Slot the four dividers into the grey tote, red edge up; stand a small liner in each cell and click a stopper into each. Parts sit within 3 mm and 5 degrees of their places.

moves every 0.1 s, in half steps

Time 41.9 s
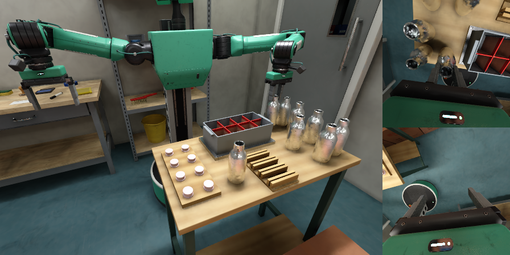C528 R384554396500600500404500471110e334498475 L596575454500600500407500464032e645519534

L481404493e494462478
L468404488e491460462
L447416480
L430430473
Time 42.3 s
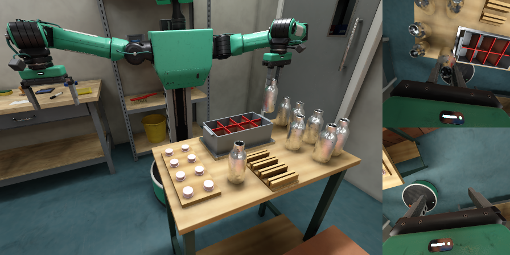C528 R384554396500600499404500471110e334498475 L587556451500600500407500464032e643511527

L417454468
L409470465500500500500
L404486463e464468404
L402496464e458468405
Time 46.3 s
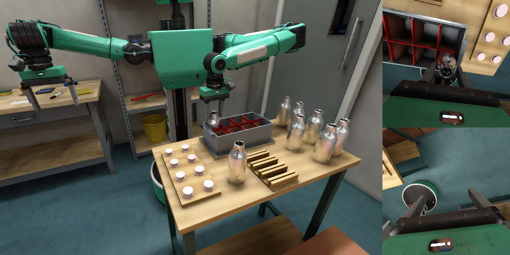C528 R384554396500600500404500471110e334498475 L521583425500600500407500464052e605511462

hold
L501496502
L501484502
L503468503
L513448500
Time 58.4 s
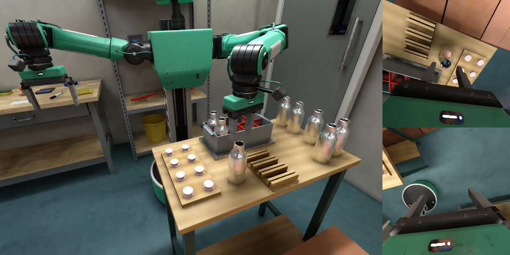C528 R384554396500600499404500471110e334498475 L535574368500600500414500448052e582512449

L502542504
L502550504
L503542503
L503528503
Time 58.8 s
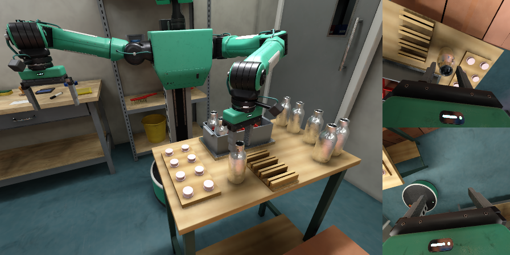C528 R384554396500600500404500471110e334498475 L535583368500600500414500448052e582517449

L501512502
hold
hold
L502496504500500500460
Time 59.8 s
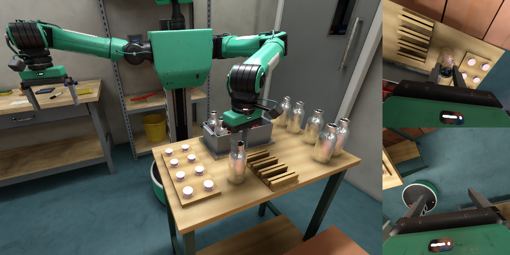C528 R384554396500600500404500471110e334498475 L535584368500600500414500448032e582517448

L502462504
L500430509
L500406515
L503394530
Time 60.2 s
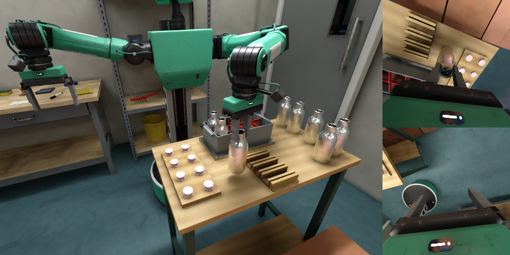C528 R384554396500600500404500471110e334498475 L535571369500600500414500448032e583511450

L503394545
L503402563e537442532
L503414578e544446537
L503430593e550454541
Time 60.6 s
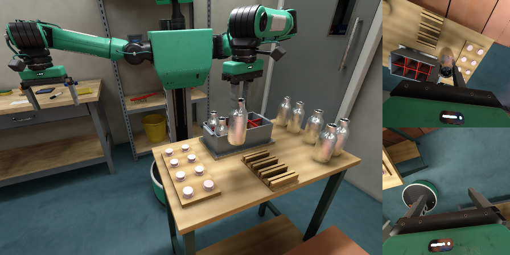C528 R384554396500600500404500471110e334498475 L535550381500600499414500448032e591498457

L505442601
L506452608
L503458611
L504464613
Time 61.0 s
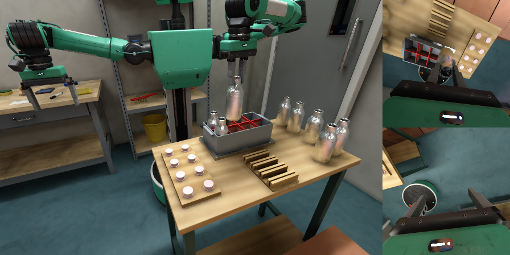C528 R384554396500600500404500471110e334498475 L536540403500600499414500448032e604491467

L504474613e545480550
L504500608e543490546
L502526600e540504539
L502552572
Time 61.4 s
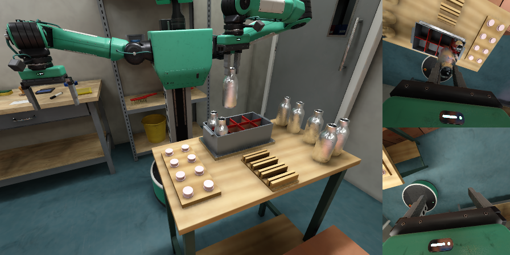C528 R384554396500600500404500471110e334498475 L537539425500600499414500448032e614489478

L502568543
L503558521
L502536510
L500516504
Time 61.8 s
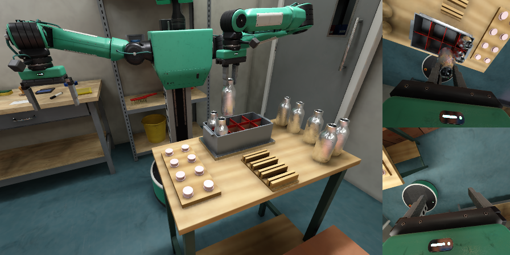C528 R384554396500600500404500471110e334498475 L537551431500600500414500448032e617494479

hold
hold
hold
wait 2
L503512503
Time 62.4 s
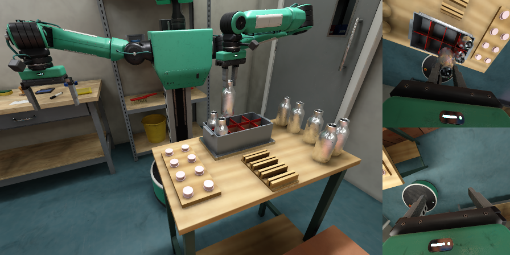C528 R384554396500600500404500471110e334498475 L537551431500600500414500448032e617495478

L503528503
L503540501
L503548501
L503562501e500526491
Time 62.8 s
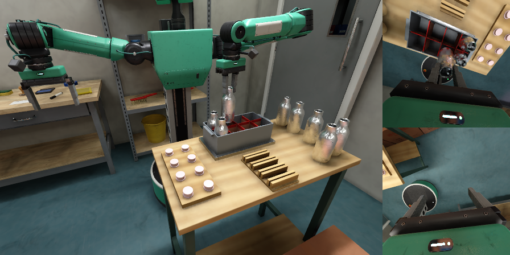C528 R384554396500600500404500471110e334498475 L537560430500600500414500448032e618499477

L502574504e499530489
L500580504e500540487
L501576502e498540486
L503558501
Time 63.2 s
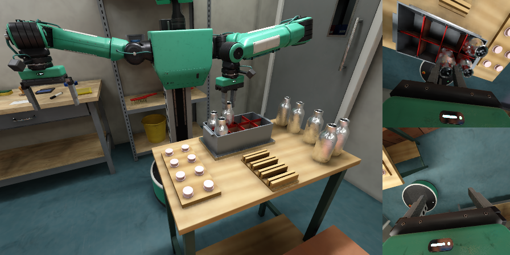C528 R384554396500600499404500471110e334498475 L537577431500600500414500448032e618507475

L501534502
L500516504
hold
hold
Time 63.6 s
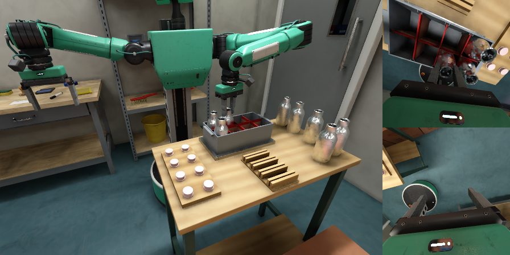C528 R384554396500600500404500471110e334498475 L537582431500600500414500448032e618509474

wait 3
L501498502
L501502502
L499506503500500500520
hold
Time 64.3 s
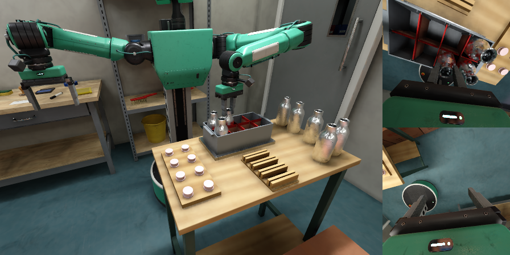C528 R384554396500600499404500471110e334498475 L537582431500600500414500448038e618510474

hold
hold
L502496504
L502484504
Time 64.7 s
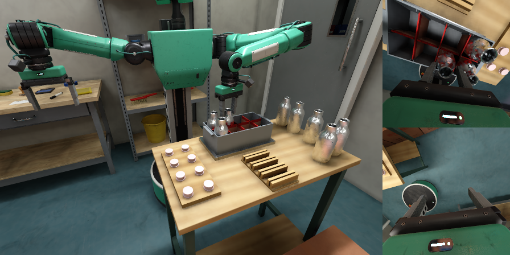C528 R384554396500600500404500471110e334498475 L537583431500600500414500448052e618510474

L503466503
L513444505
L530432508
L561440514
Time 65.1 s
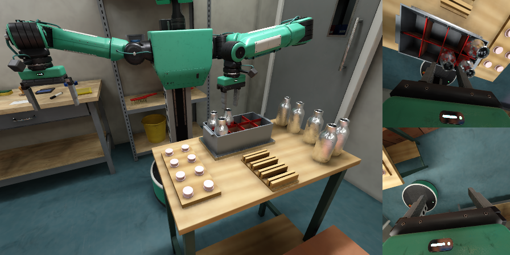C528 R384554396500600500404500471110e334498475 L540572431500600500414500448052e620505478

L591460520e551488573
L607480521e556500584
L609494522e552512584
L612504523e549520587
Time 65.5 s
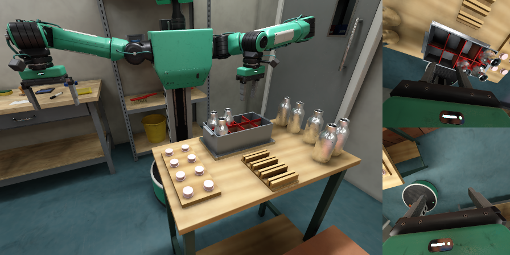C528 R384554396500600499404500471110e334498475 L561567435500600500414500448052e632505495

L612508523e541522584
L610508524e537522584
L612508523e531524582
L612508523e525522579
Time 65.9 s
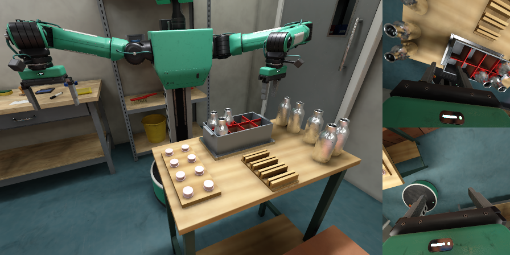C528 R384554396500600499404500471110e334498475 L585569439500600500414500448052e641510514

L609508522e518516573
L609508522
L609508520
L600508520
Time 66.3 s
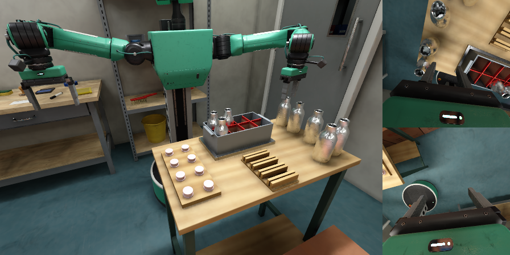C528 R384554396500600499404500471110e334498475 L608571443500600500414500448052e644514530

L584506519
L557504513
L535500508
L515498504
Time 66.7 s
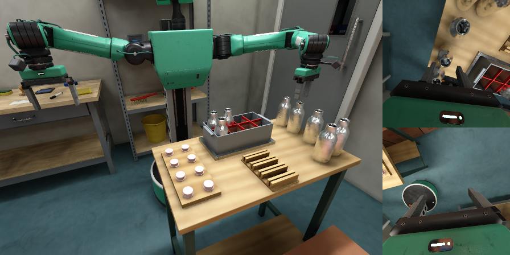C528 R384554396500600499404500471110e334498475 L622572446500600500414500448052e645517537

L505498502
hold
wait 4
L498498501
hold
